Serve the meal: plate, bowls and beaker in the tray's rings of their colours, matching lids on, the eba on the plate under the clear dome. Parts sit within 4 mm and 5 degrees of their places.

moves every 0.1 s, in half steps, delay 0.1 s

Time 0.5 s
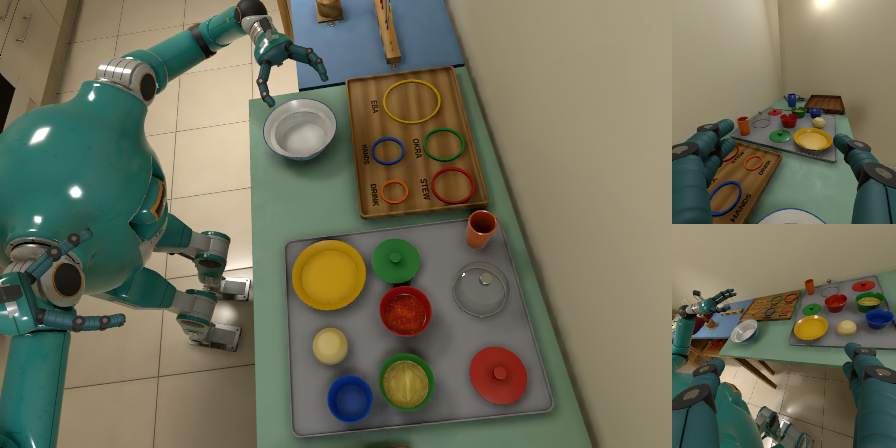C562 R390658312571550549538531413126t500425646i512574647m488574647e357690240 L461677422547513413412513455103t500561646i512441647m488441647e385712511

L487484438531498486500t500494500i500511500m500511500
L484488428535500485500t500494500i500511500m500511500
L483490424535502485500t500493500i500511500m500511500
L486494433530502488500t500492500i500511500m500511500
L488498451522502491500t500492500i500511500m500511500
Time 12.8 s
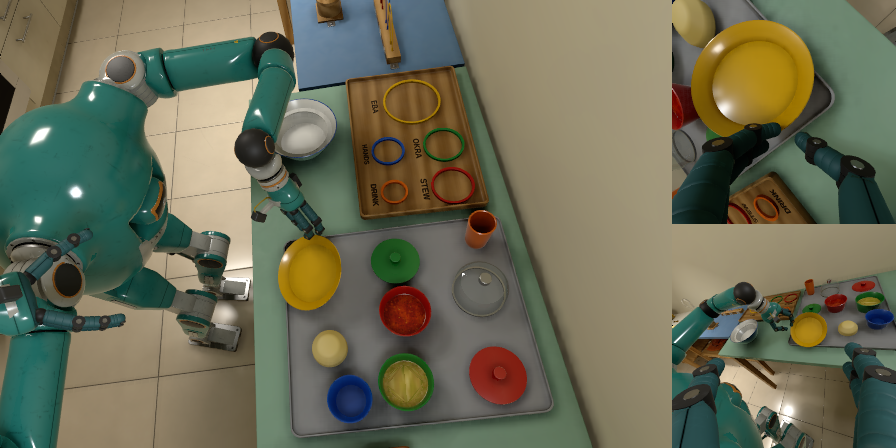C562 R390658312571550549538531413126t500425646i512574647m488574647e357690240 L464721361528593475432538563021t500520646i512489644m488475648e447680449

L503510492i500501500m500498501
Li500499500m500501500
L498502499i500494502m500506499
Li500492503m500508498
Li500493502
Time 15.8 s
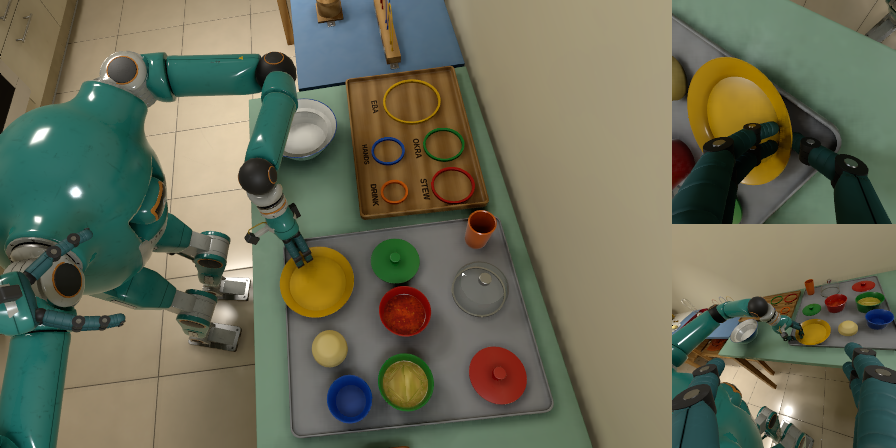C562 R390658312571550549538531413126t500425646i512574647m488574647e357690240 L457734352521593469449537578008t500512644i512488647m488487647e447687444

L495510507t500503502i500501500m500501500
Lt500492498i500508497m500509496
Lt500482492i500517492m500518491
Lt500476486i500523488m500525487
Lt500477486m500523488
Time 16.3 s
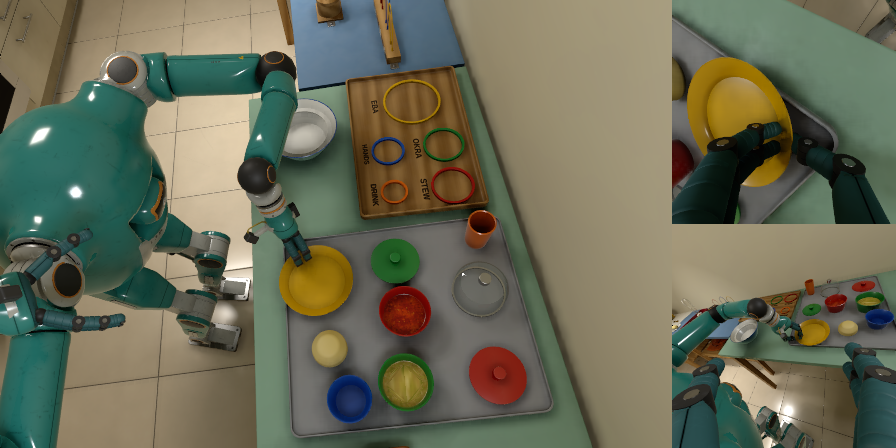C562 R390658312571550549538531413126t500425646i512574647m488574647e357690240 L457735352521593469450538578001t500509643i512490646m488490646e447688444

Lt500477486i500522489m500523489
L499506504
hold
L499502504498500499500
L499496504495500496500
L498488506488498491500
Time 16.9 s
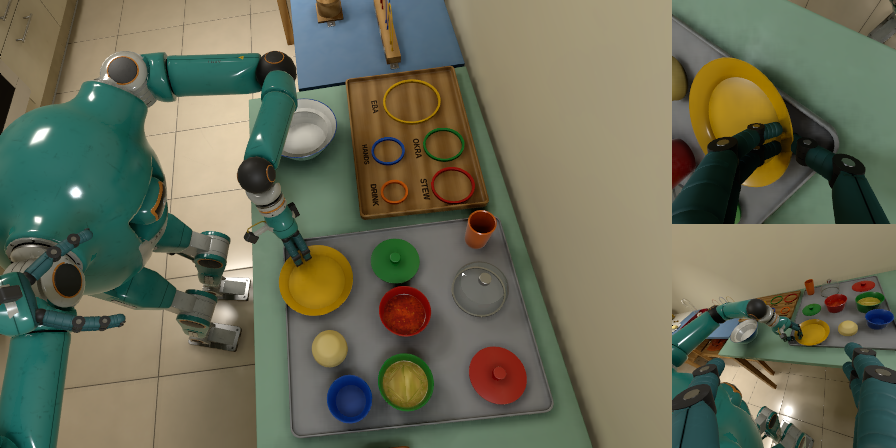C562 R390658312571550549538531413126t500425646i512574647m488574647e357690240 L457734352523591466450541577001t500509643i512491645m488491646e447688446

L497480503481498489500
L497472503474500484500
L499468504470500483500
L499468504468500482500
L499466502467498479500
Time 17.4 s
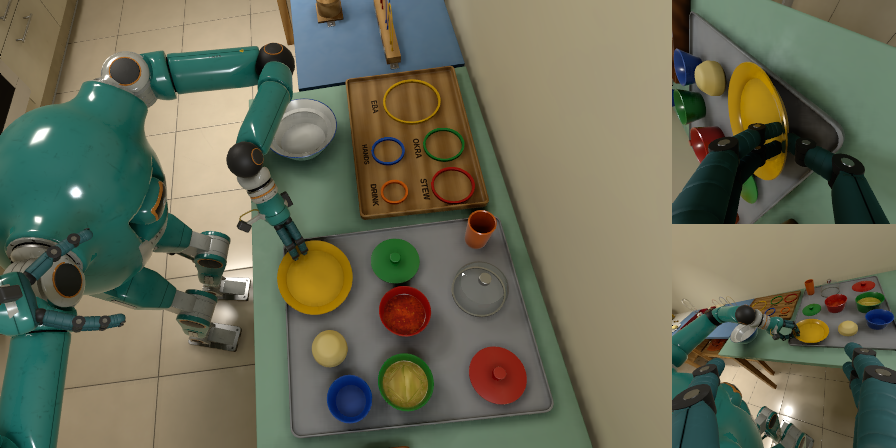C562 R390658312571550549538531413126t500425646i512574647m488574647e357690240 L456728353534579449457562566000t500507641i512491646m488491646e445690455

L500468506469498480500
L504470512473494481500
L517472534480486486500t500481489i500522488m500524486
L529476555484478490500
L541480575492468493500
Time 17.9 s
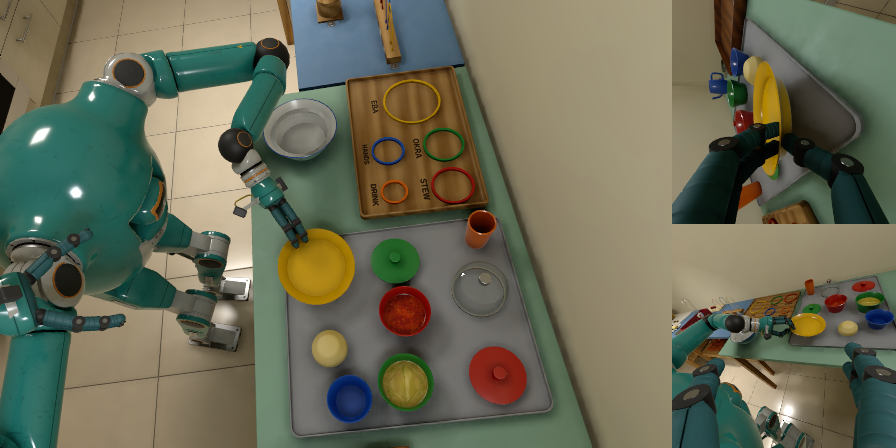C562 R390658312571550549538531413126t500425646i512574647m488574647e357690240 L460719359552557436464582544000t500505641i512491646m488491647e439697470

L547484586499462497500
L550486589501462498500
L550486589501462498500
L550488589500460500500
L550488589500460500500
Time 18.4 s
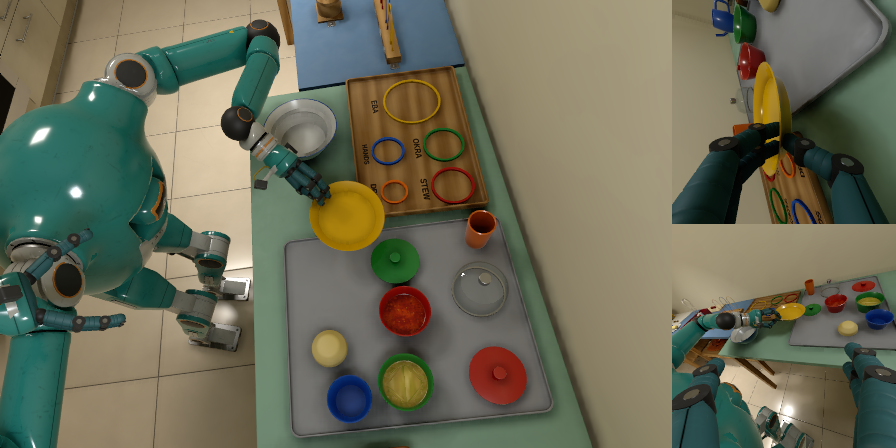C562 R390658312571550549538531413126t500425646i512574647m488574647e357690240 L473715383571556458452583529000t500505641i512491646m488491647e433693482

L550490589501460498500
L552492590501460498500t500482490
L552496590501460498500
L552500590501462498500
L550504589501462498500
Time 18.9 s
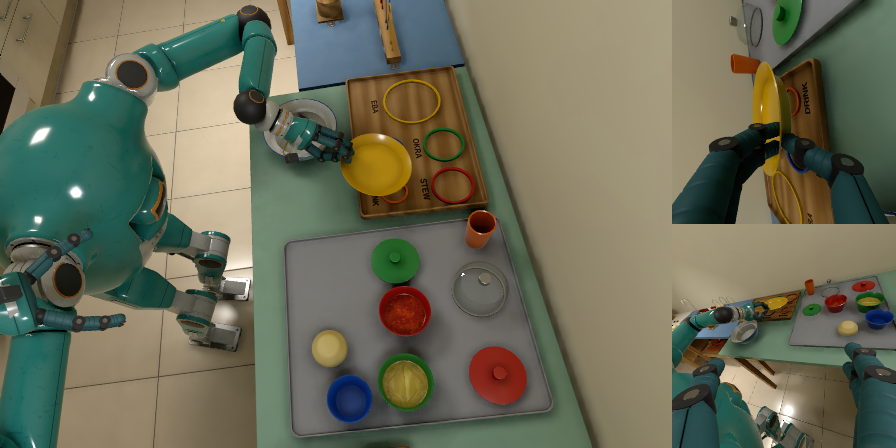C562 R390658312571550549538531413126t500425646i512574647m488574647e357690240 L486714406581556484445583512000t500506641i512491646m488491647e429690488

L550506589501460498500
L553508588501460498500
L553508588500462500500
L552510590500462500500
L550512589501462498500
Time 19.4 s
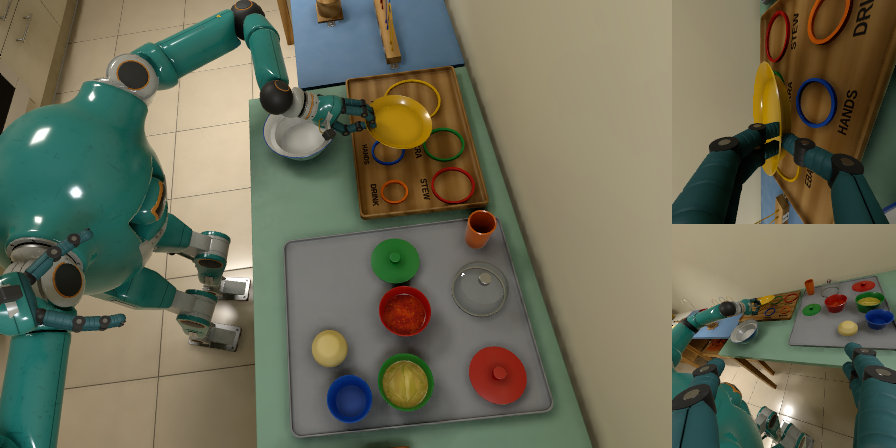C562 R390658312571550549538531413126t500425646i512574647m488574647e357690240 L501716434581556516445583491000t500506641i512491646m488491647e425689493

L549512582501464498500
L543510573501466498500
L534510557501474498500t500482491m500525486
L525512543501480498500
L514518524501488498500
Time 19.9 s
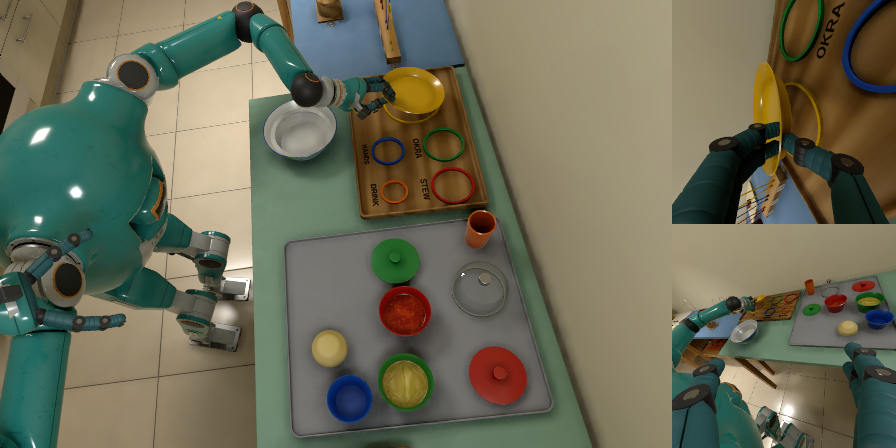C562 R390658312571550549538531413126t500425646i512574647m488574647e357690240 L511719452574555538450583476000t500506641i512491646m488491647e426690492

L505522510
L499514502
L500504500
hold
hold
L500502500499500502500
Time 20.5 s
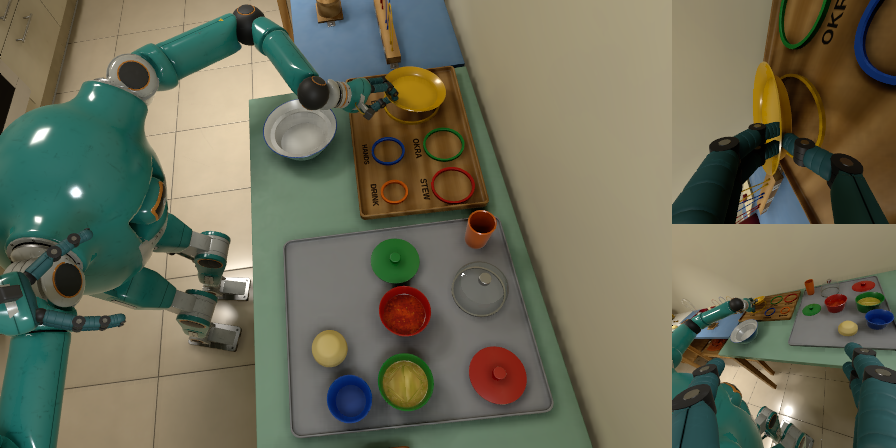C562 R390658312571550549538531413126t500425646i512574647m488574647e357690240 L512723454574555540451583475000t500506641i512491646m488491647e426691491

L499506502495500507500
L500512504491500512500
L500518506489498517500
L500522506488498521500
L502522505487500523500
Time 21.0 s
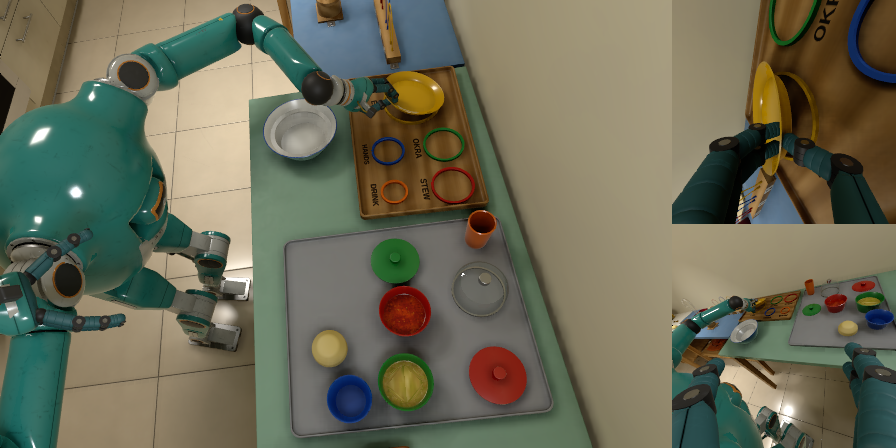C562 R390658312571550549538531413126t500425646i512574647m488574647e357690240 L512726455567565536442576469000t500506641i512492646m488491647e426691491

L501522503490500522500
L502516501491500518500
L502514501493500512500
L500514500
L500512500
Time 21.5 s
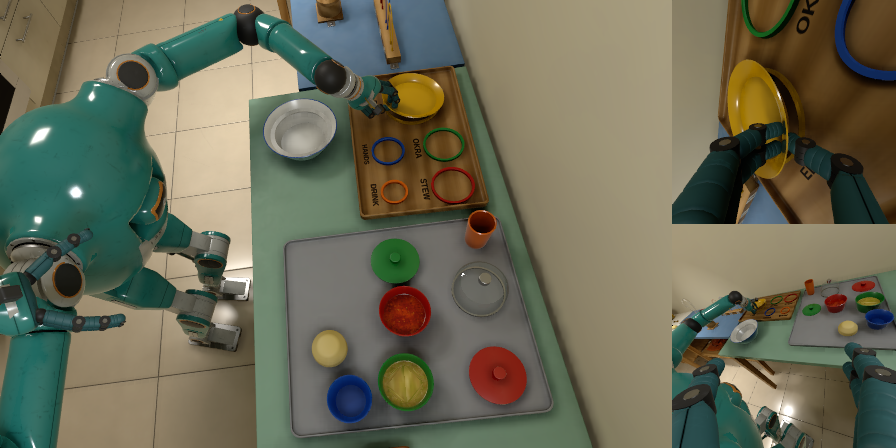C562 R390658312571550549538531413126t500425646i512574647m488574647e357690240 L512731455556578530432563464000t500508643i512492646m488492646e427691490

L500506500499500502500t500479487
hold
hold
L501500503
L502500505
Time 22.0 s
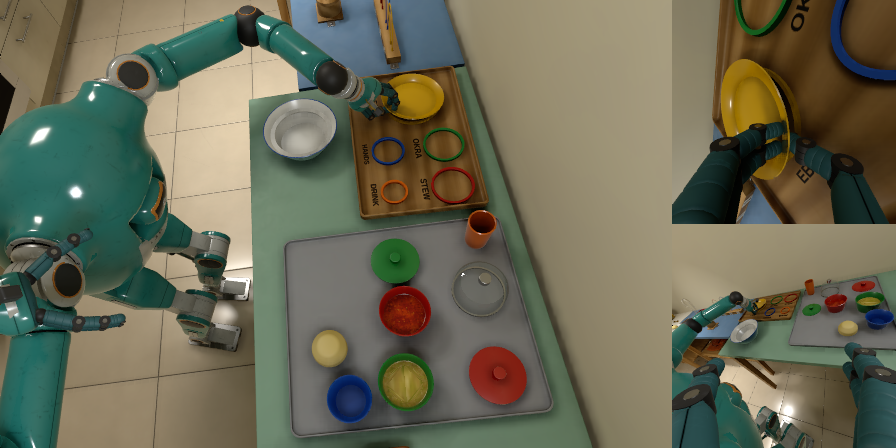C562 R390658312571550549538531413126t500425646i512574647m488574647e357690240 L512732455555578530431563464000t500508643i512492646m488492646e427691490

hold
L500500504
hold
hold
hold
L503502503499500504500t500489494i500510495m500512494
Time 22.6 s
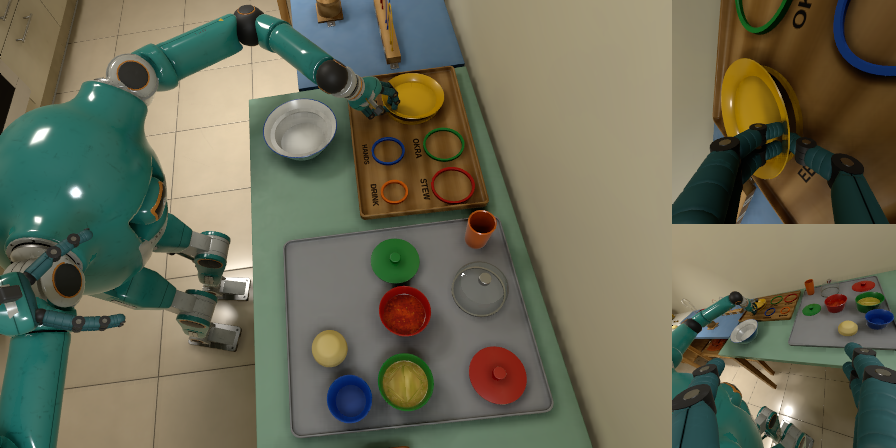C562 R390658312571550549538531413126t500425646i512574647m488574647e357690240 L512732456555578530431563464000t500508643i512493645m488492646e427691491

L503500503496500505500t500499500i500501500m500501500
L504498501496500505500t500501500i500498500m500498500
L501498503498500506500t500502500i500497500m500497500
L501498503498500506500t500503500i500496500m500496500
L502498501498500506500t500507500i500492500m500491500
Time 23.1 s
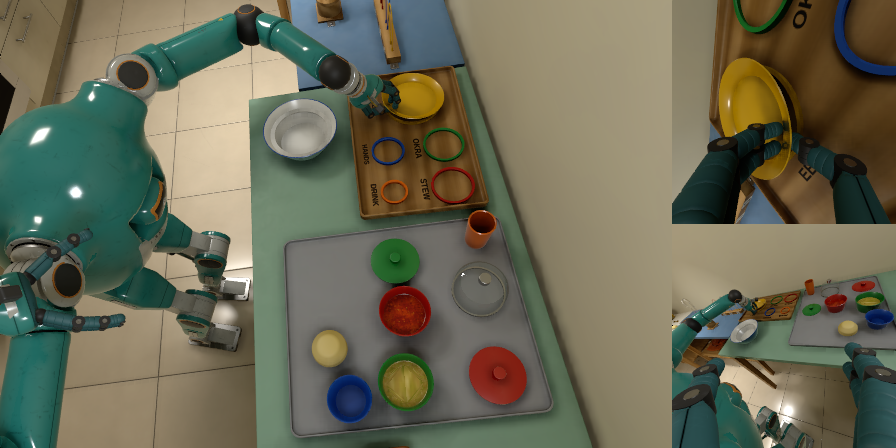C562 R390658312571550549538531413126t500425646i512574647m488574647e357690240 L512732456552581528428559462005t500512644i512490646m488489646e427690490

L500498500498500506500t500510501i500492500
L497498497496500505500t500511502i500494501
L495500496496500505500t500511503
L495500496498500506500t500511503i500498501
L497502497499500504500
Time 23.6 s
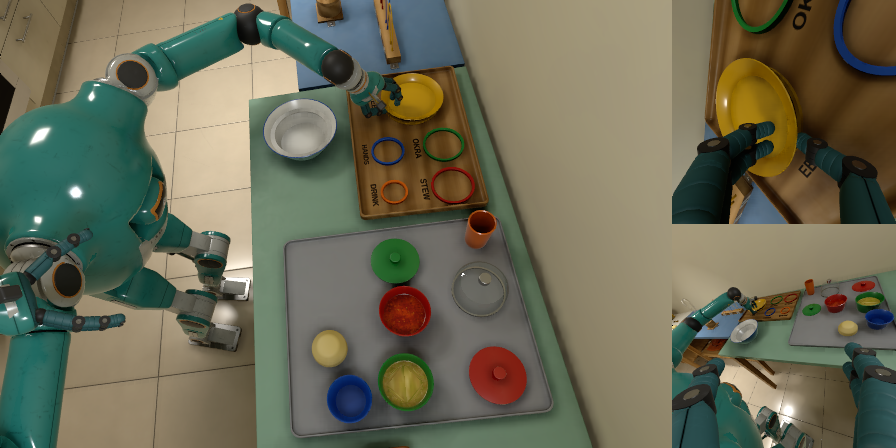C562 R390658312571550549538531413126t500425646i512574647m488574647e357690240 L511731456548584526426554461025t500524645i512482646m488481646e428690490

Lt500500501
Lt500498500
Lt500497500
L498500499
L491492497t500497500
L482480491
L468466482
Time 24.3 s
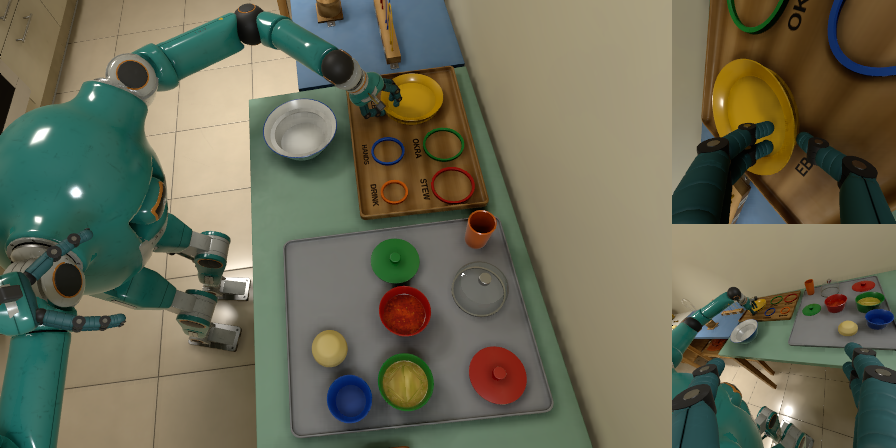C562 R390658312571550549538531413126t500425646i512574647m488574647e357690240 L510730455547584526425554461023t500521646i512481647m488481646e428689490

L458456474t500504500i500495500m500496500
L460448458497498497500t500512500i500487500m500487500
L467446439492498493500t500520500i500480500m500480500
L480450420486498491500t500524500i500475500m500475500
L491460407483498489500t500526500i500473500m500473500
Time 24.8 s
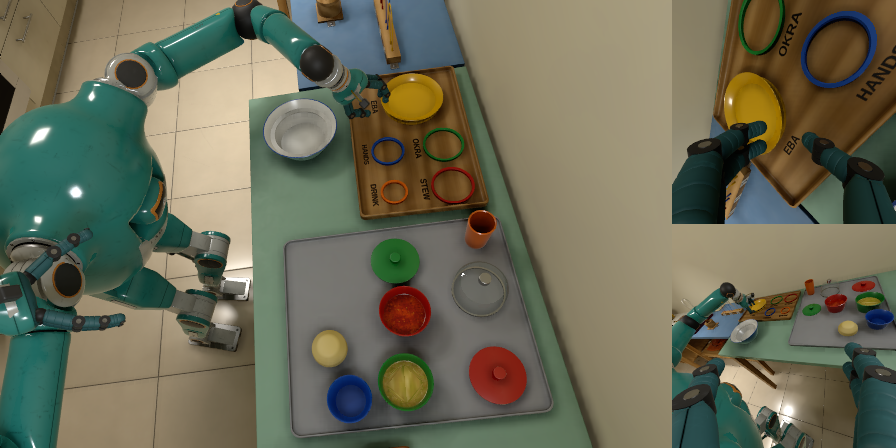C562 R390658312571550549538531413126t500425646i512574647m488574647e357690240 L501718443550583523428555458052t500536646i512466647m488466647e430685488

L499472399481496487500t500525500i500472500m500473500
L498480395481496487500t500519499i500480499m500480499
L498486395479498488500t500511499m500489499
L498490395478498490500t500505499
L498494395477498492500
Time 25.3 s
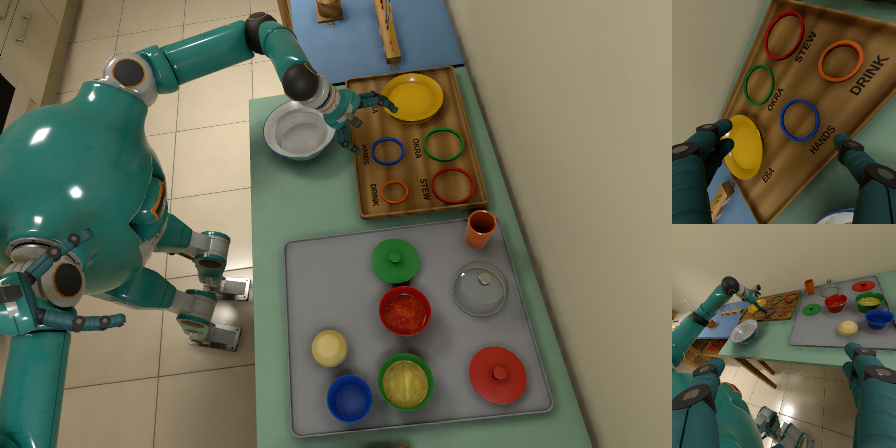C562 R390658312571550549538531413126t500425646i512574647m488574647e357690240 L501711415559580510436554446114t500566646i512435647m488435646e439688473

L499498393475500493500
L499502393475500493500
L498504395474500495500
L498506395474500497500e511528434
L498508395474500497500e508530433
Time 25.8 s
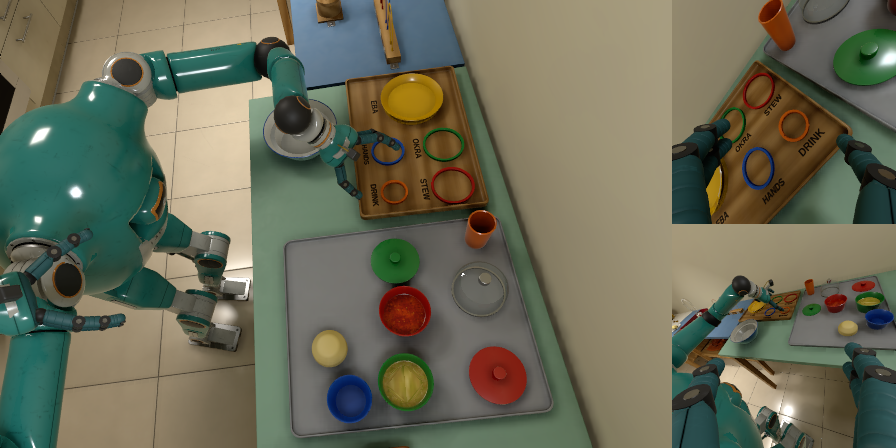C562 R390658312571550549538531413126t500425646i512574647m488574647e357690240 L501711386564576493439544434116t500567645i512434646m488434646e444694456

L499510393473500499500e505526434
L501510394472500500500e504522436
L500506396471500502500e501520434
L498504395471502504500e497518433
L498502395473502505500e495514432
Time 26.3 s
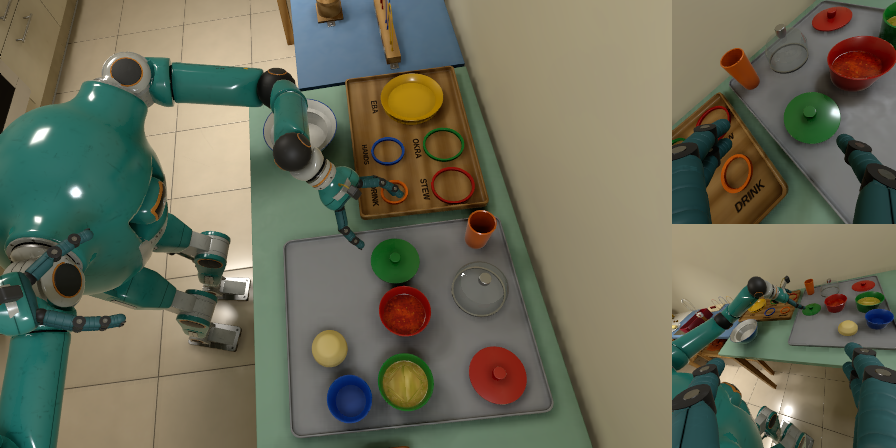C562 R390658312571550549538531413126t500425646i512574647m488574647e357690240 L501713357564572474440526425116t500567645i512434646m488434646e445699437

L500504396473502505500
L500500402474502507500
L501500409476502508500
L505510427483502506500
L512518445488502504500
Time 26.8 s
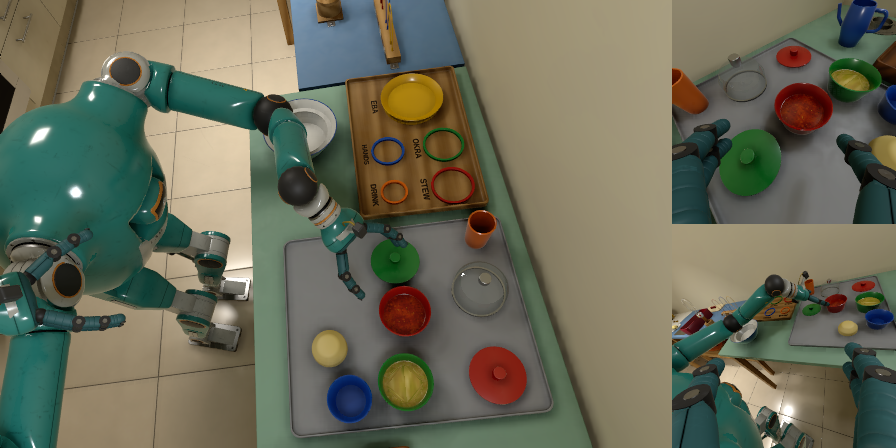C562 R390658312571550549538531413126t500425646i512574647m488574647e357690240 L501714333559569458438507422116t500567645i512434646m488434646e443701423

L515520465
L513520481497500501500
L507512494
L503504499
hold
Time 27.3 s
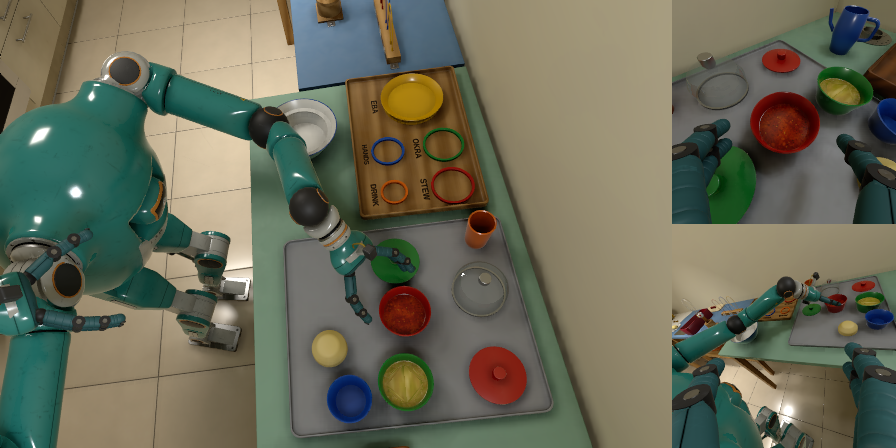C562 R390658312571550549538531413126t500425646i512574647m488574647e357690240 L504719324558568454437501422116t500567645i512434646m488434646e442701416

hold
L506508496
L512518490
L520528482
L525536479498502499500
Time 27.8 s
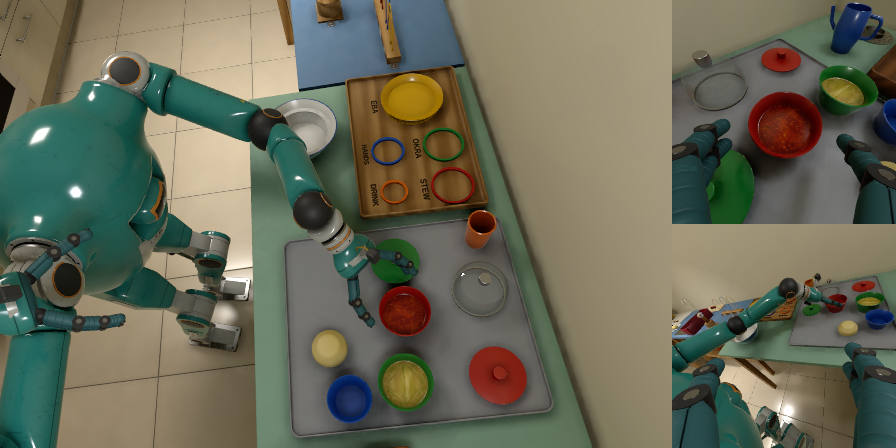C562 R390658312571550549538531413126t500425646i512574647m488574647e357690240 L506721322557568454437501422116t500567645i512434646m488434646e441701415

L525536479
L521530482t500495500i500505500m500505500
L514522484t500487500i500512500m500513500
L510516489i500512500m500513500
L506508496t500492500i500512500m500512500
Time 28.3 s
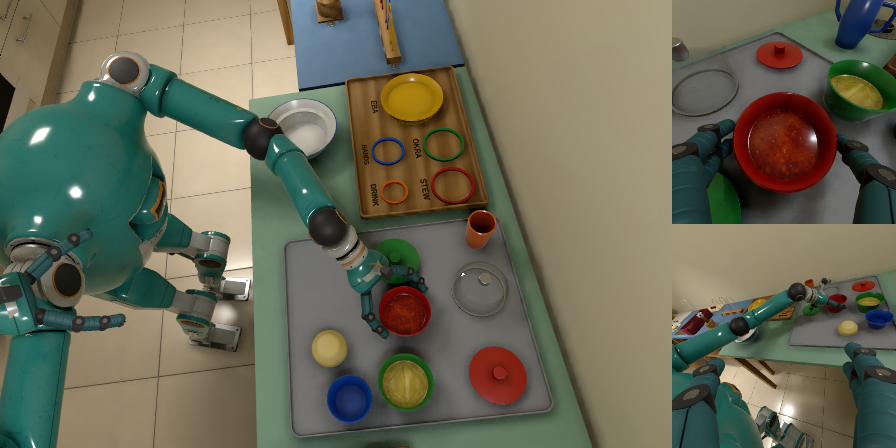C562 R390658312571550549538531413126t500425646i512574647m488574647e357690240 L511729318557567453436500423099t500559646i512442647m488443646e439701409

Lt500501500i500501500m500506500
L502502501t500506500i500501500m500501500
Lt500498502i500505501m500503501
Lt500491502i500510501m500508501
Lt500487502i500512501m500511501
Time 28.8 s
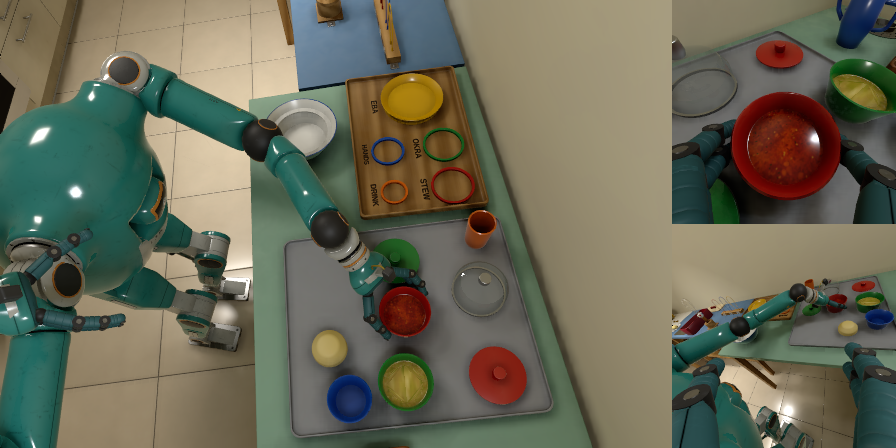C562 R390658312571550549538531413126t500425646i512574647m488574647e357690240 L512730318557567453436500423093t500559646i512446647m488450647e439701407

Lt500489501m500510500
Lt500486500i500514500m500513499
hold
hold
L500486500
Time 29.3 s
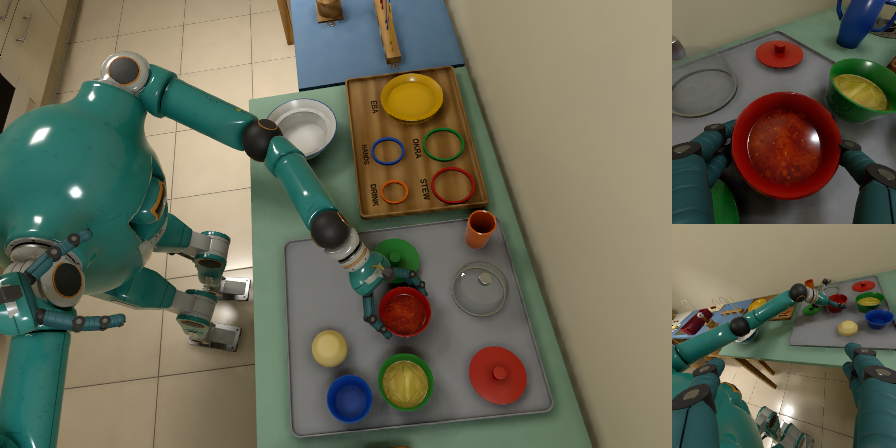C562 R390658312571550549538531413126t500425646i512574647m488574647e357690240 L512730317557567453436501423091t500557646i512447647m488451647e439701407

L501472503500498500500
L505454515500496500500
L512446532500494500500e510486519
L522448555500490500500
L533458574500486500500
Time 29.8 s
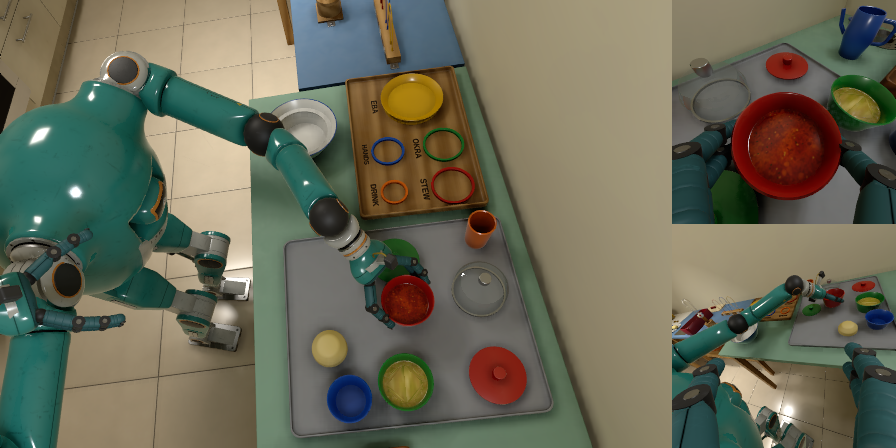C562 R390658312571550549538531413126t500425646i512574647m488574647e357690240 L514720322559567455439501421091t500557646i512447647m488451647e440698409

L538472588500484500500
L540482595500484500500
L541490598500484500500
L543492597500484500500
L543496597500484500500e505508555
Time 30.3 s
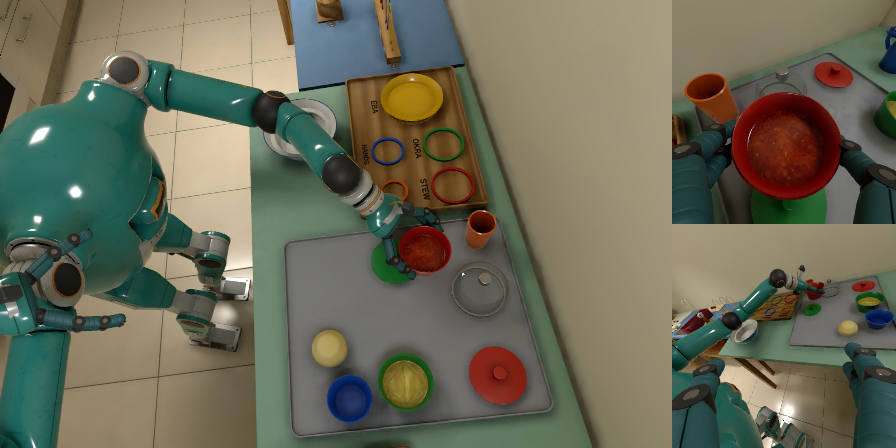C562 R390658312571550549538531413126t500425646i512574647m488574647e357690240 L525715349565567465453500412091t500557646i512447647m488451647e445697427

L543500599500484500500e502510552
L541502598500484500500
L543500599500484500500
L541506596500484500500
L541508596501484498500
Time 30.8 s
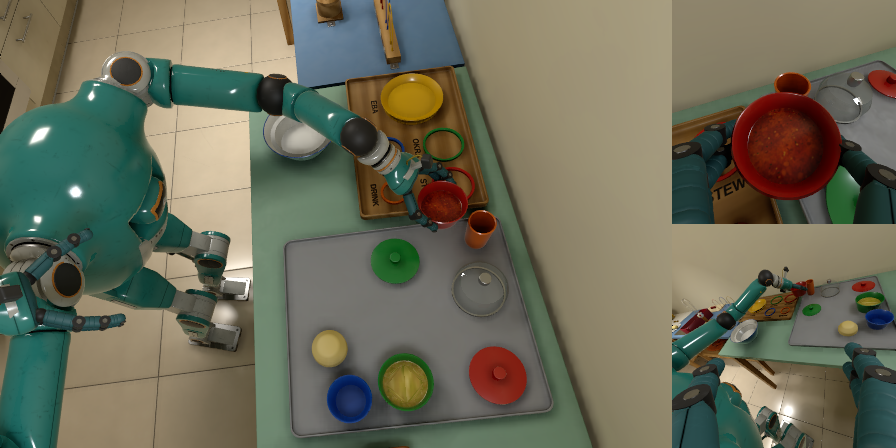C562 R390658312571550549538531413126t500425646i512574647m488574647e357690240 L535715373569567474465500406091t500557646i512447647m488451647e445698438

L539514591500484500500
L536518581500486500500
L527524561500490500500
L516530542500492500500
L508530520
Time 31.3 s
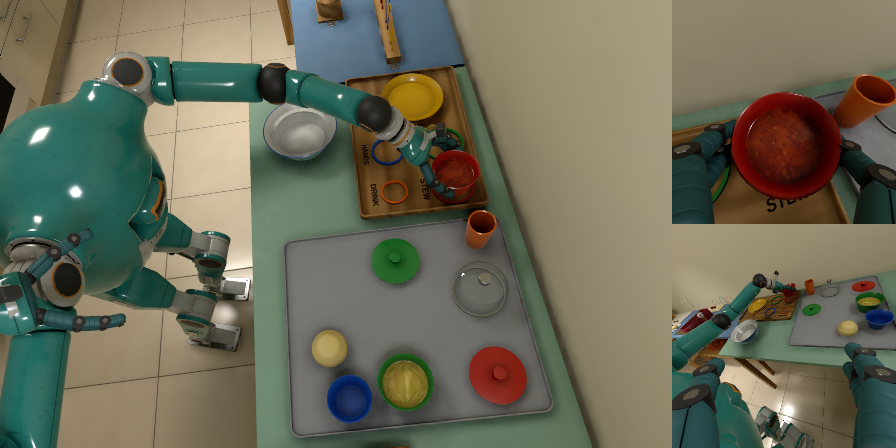C562 R390658312571550549538531413126t500425646i512574647m488574647e357690240 L545721395572567483477500403091t500557646i512447647m488451647e444700449

L504526508
L499514502
hold
hold
hold
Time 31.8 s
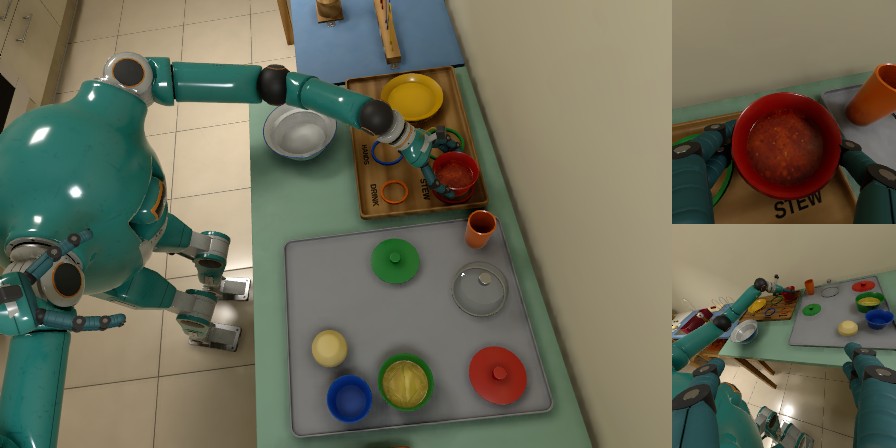C562 R390658312571550549538531413126t500425646i512574647m488574647e357690240 L545725397572567483477500403091t500557646i512447647m488451647e443701449

hold
hold
L501500498
L503504499501500498500
L502508501
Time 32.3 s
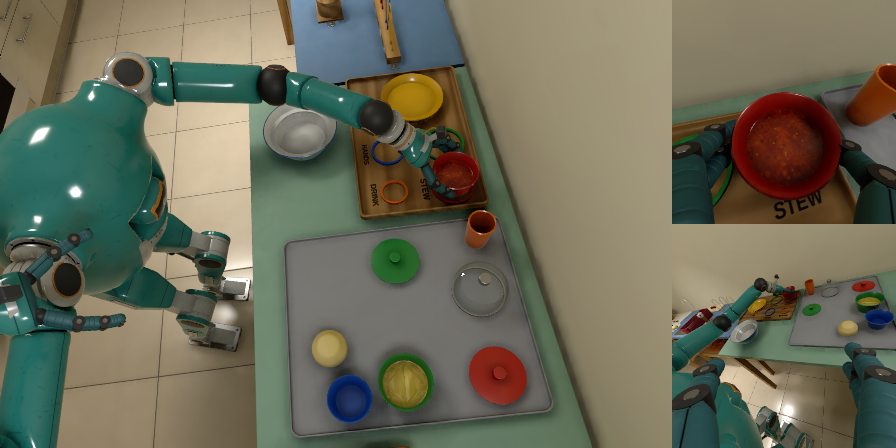C562 R390658312571550549538531413126t500425646i512574647m488574647e357690240 L545726396573567484477501403091t500557646i512447647m488451647e443702449

L502510501
L500510500e498512495
L498510499
L498508499
L499504502
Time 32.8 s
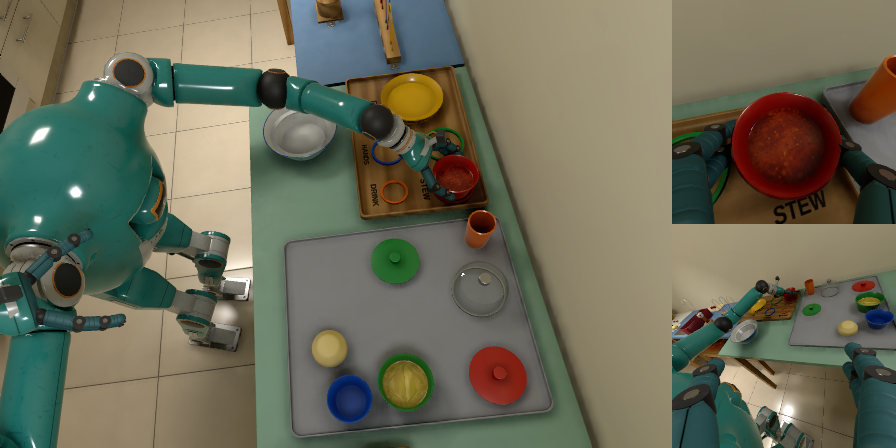C562 R390658312571550549538531413126t500425646i512574647m488574647e357690240 L545728396573567483477501403091t500557646i512447647m488451647e443704448

L499504502
L500504500
L500504500
L500504500
hold
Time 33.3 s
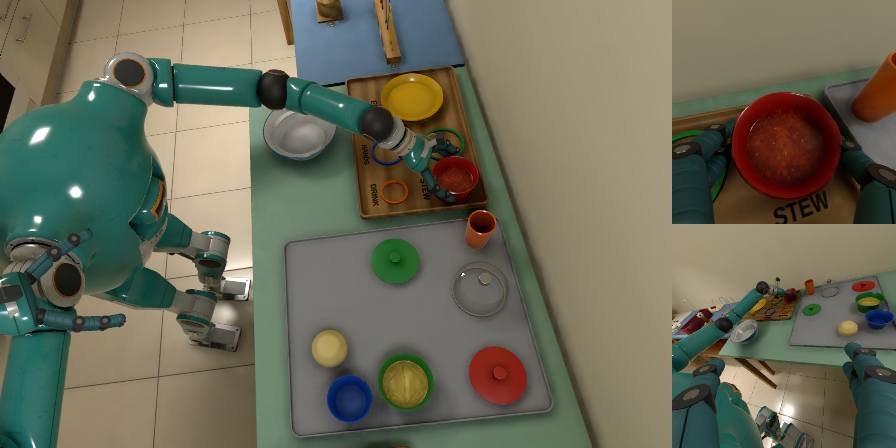C562 R390658312571550549538531413126t500425646i512574647m488574647e357690240 L546730396573567484477501403091t500557646i512447647m488451647e443704448

L500504500
L500498500
hold
hold
hold
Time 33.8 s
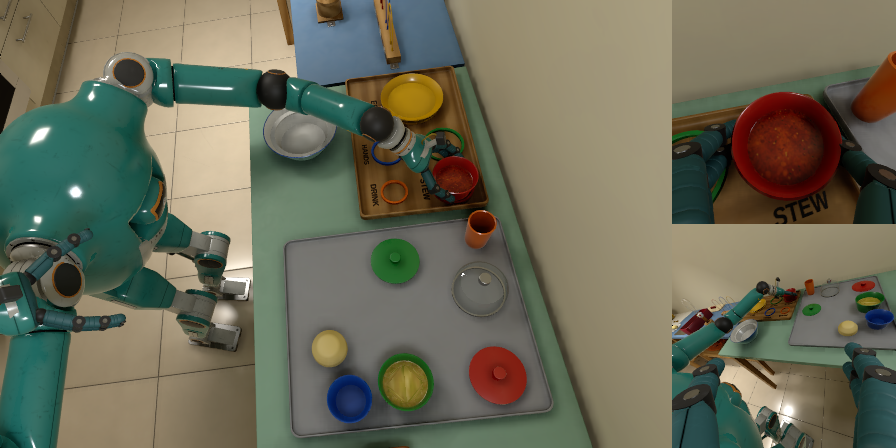C562 R390658312571550549538531413126t500425646i512574647m488574647e357690240 L546730396573567484477501403091t500557646i512448647m488451647e443704448

hold
hold
Li500512500m500511500
L500500500500498500500t500494501i500506500m500505500
L500500500500496500500t500501500i500499500m500499500
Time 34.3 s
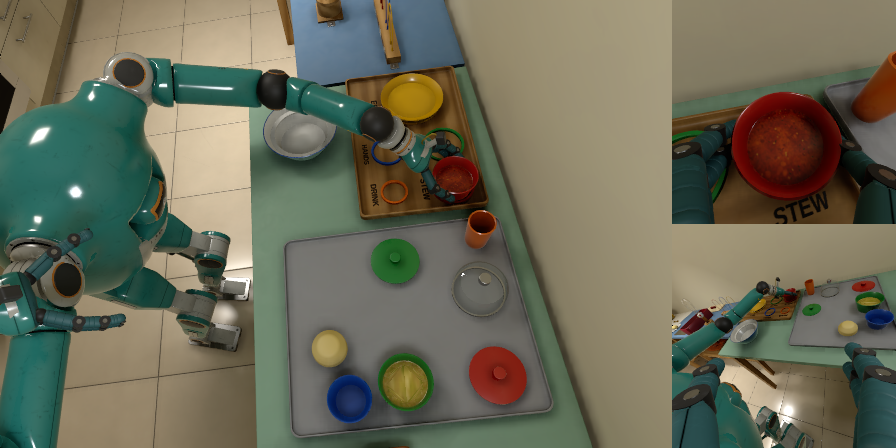C562 R390658312571550549538531413126t500425646i512574647m488574647e357690240 L546730397573567484477501403091t500557646i512447647m488451647e443704448

L498500499500494500500t500502500i500499500m500499500
L499500497500494500500t500502500i500498500m500498500
L499500497500494500500t500503500i500497500m500497500
L500500496500494500500t500506500i500492500m500488500
Lt500504500i500493500m500490500
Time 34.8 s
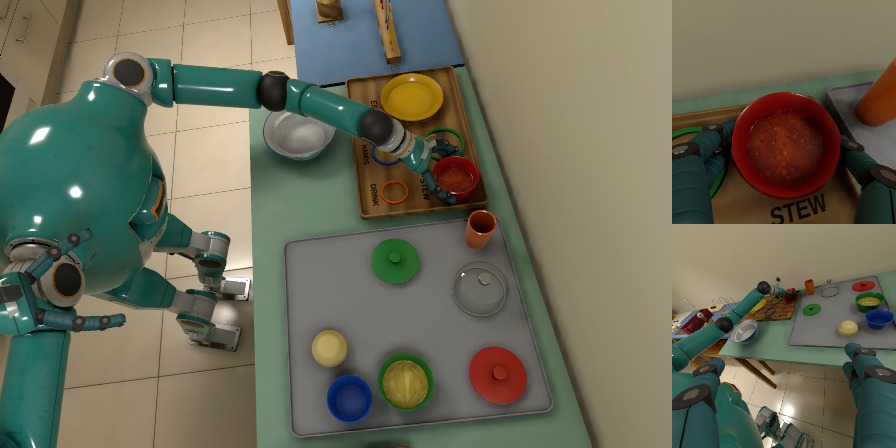C562 R390658312571550549538531413126t500425646i512574647m488574647e357690240 L545730396574566488483501401102t500563645i512442647m488445647e443704447

Lt500501500i500496500
Lt500498500
hold
L497498501
L490490503
L483482505
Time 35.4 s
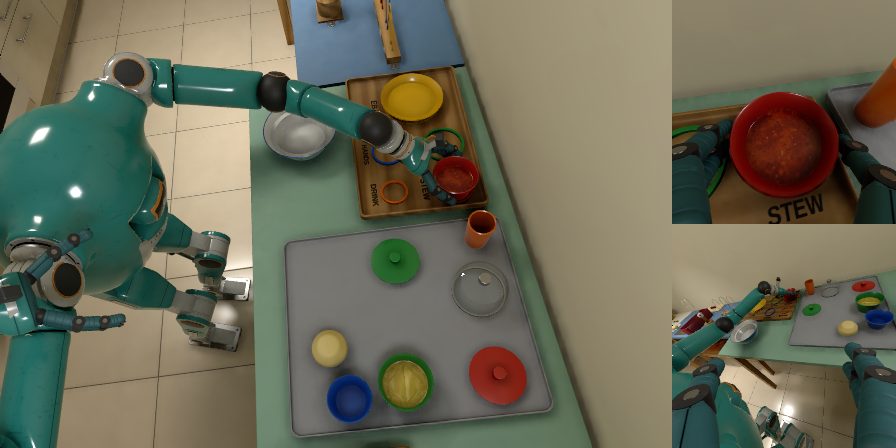C562 R390658312571550549538531413126t500425646i512574647m488574647e357690240 L545729396574566488484501401107t500563645i512438647m488438647e443704447

L473466505
L465452508
L465434508
L469422508
L480422503
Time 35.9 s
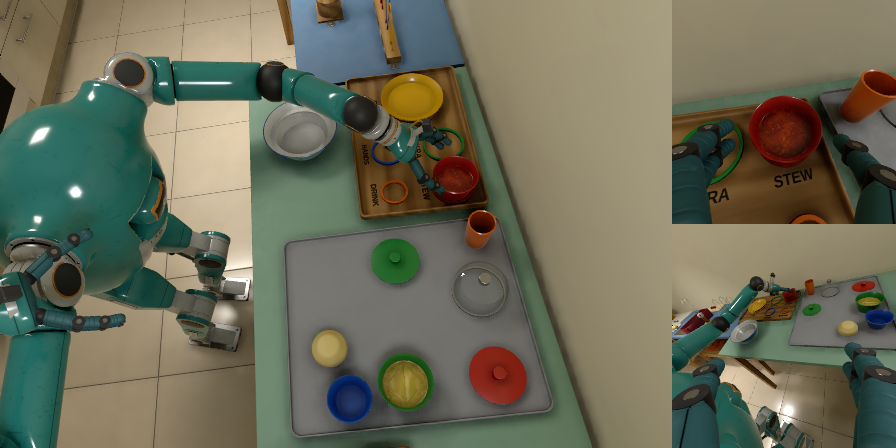C562 R390658312571550549538531413126t500425646i512574647m488574647e357690240 L536714398574566488483501401107t500563645i512438647m488438647e443701454

L491434501
L498454499
L502470501
L502486501
hold
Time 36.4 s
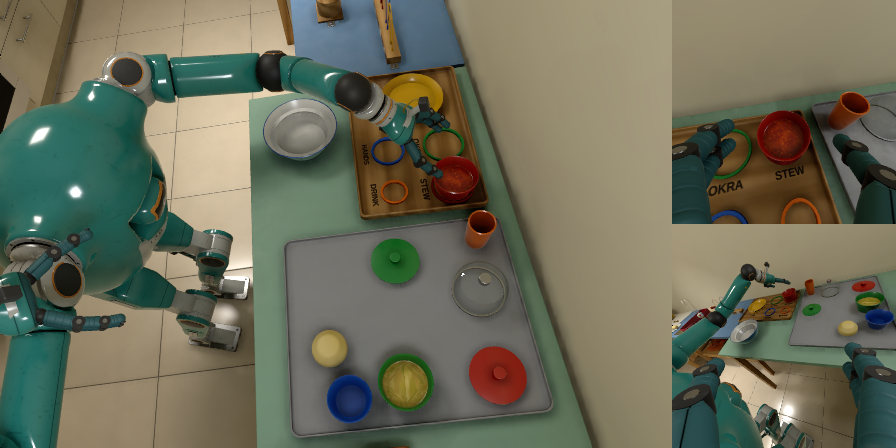C562 R390658312571550549538531413126t500425646i512574647m488574647e357690240 L535703398574567488484501401107t500563645i512438647m488438647e444694454

L500500500
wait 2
B502497501
B504492504
B508487507
B511482509
B514477511
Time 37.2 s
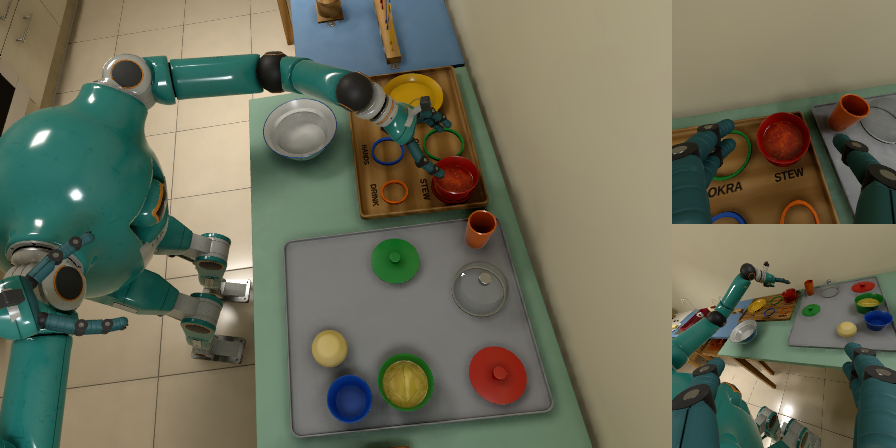C562 R392658309571550550539531413126t500425646i512574647m488574647e362690235 L537703397574566489485501401107t500563645i512438647m488438647e446694450

B516473513
B518469515
B520467516
B522465517
B522464518
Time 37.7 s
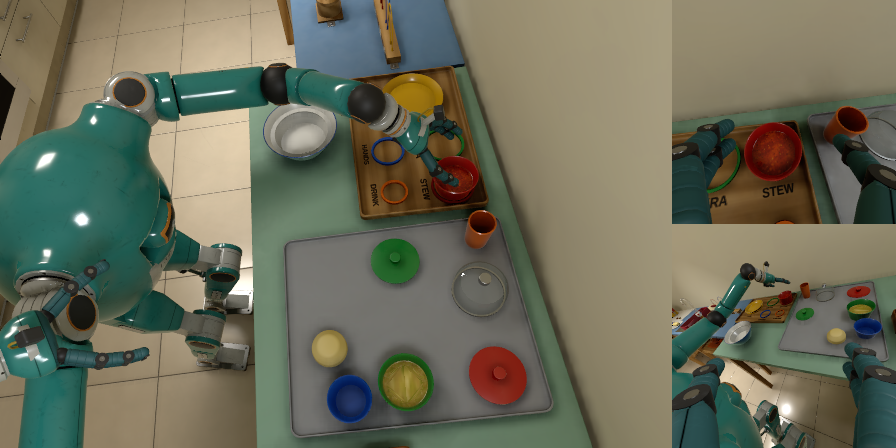C562 R402658297568550553543531415126t500425646i512574647m488574647e374690222 L543703391574566493490501401107t500563645i512438647m488438647e449694441

B522463518
B522464518
B521465517
B520468516
B518470515
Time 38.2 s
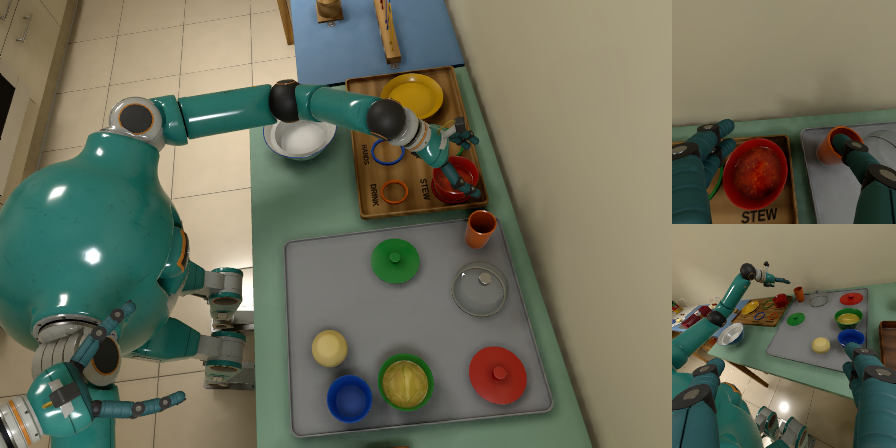C562 R419658279564550558549531419126t500425646i512574647m488574647e398690202 L552703384575567498497501400107t500563645i512438647m488438647e455694426

B516474513
B513478511
B510483509
B507488506
B504493503
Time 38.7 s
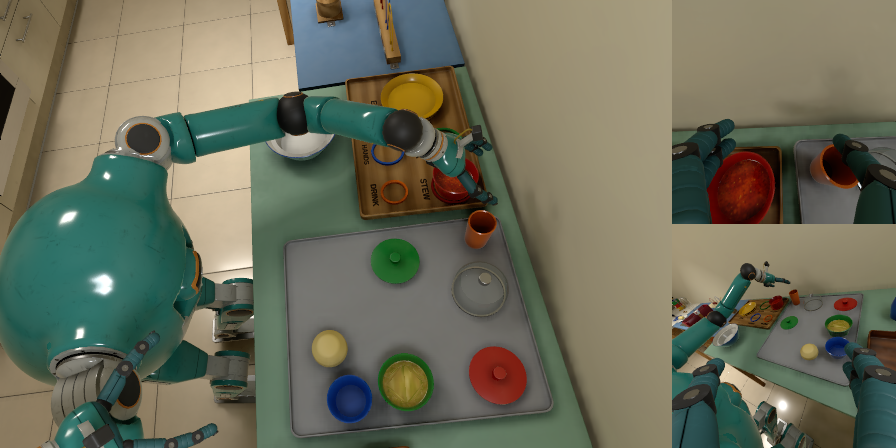C562 R429658270561550561553531421126t500425646i512574647m488574647e410690193 L558703380575567501501501400107t500563645i512438647m488438647e459694419

hold
hold
hold
hold
hold
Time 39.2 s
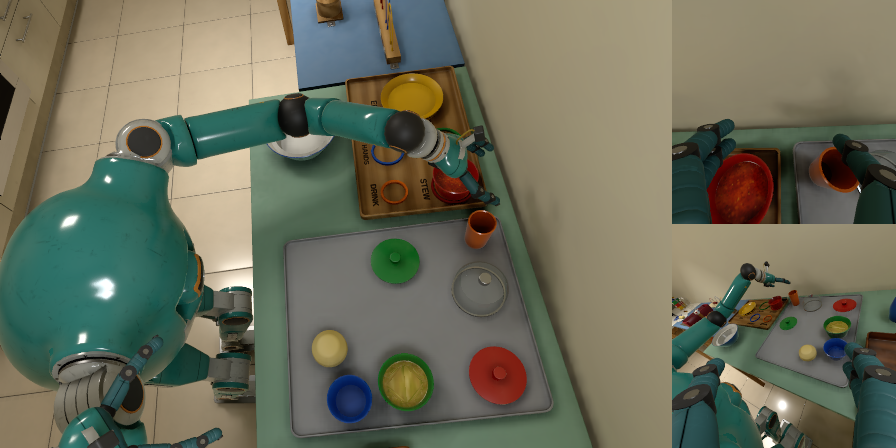C562 R430658269561550561553531421126t500425646i512574647m488574647e411690192 L558703380575566502501501400107t500563645i512438647m488438647e459694418

L491500490500502500500t500496500i500503500m500503500
L480500480500504500500t500497500i500502500m500502500
L466500464500508500500t500493501i500505501m500505501
L454500451499510502500t500500501i500501500m500501500
L442498438499514502500t500495501i500505501m500505501
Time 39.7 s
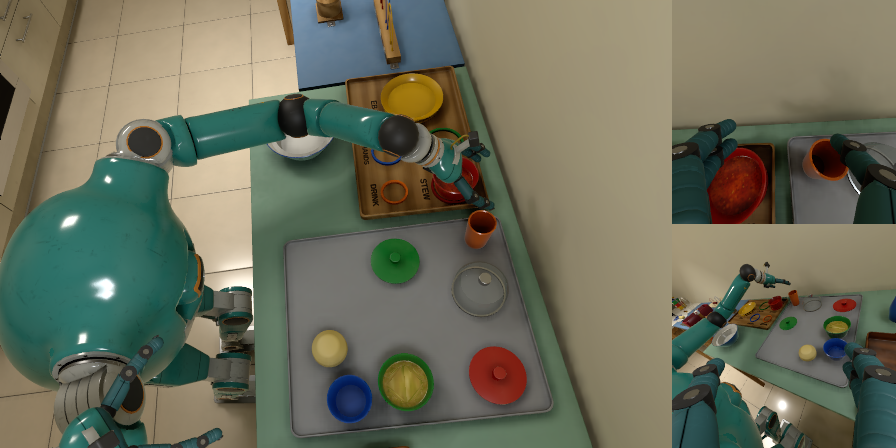C562 R430658269561550561553531421126t500425646i512574647m488574647e411690192 L553703374575566498497501400099t500558646i512442647m488442647e458696419

L433494428501516503500t500500499i500501500m500501500
L426492422501518503500t500498500i500502500m500503500
L425490419499518502500t500503499i500498499m500498499
L426492422499516502500t500502499i500499499m500499499e506512477
L426494422499516502500t500501500
